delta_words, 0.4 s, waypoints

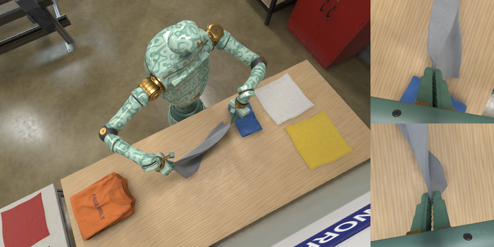R -174 1131 199, 38 92 11, 57 -14 -81, 5. L 172 1133 448, -21 92 -33, -61 14 78, 3. Base. Camera 2189, -9 93 36, 100 9 0

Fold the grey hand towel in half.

R up 37 near 1 tipaway 0 open 2 L right 1 up 37 tipaway 0 close 2 B500500500
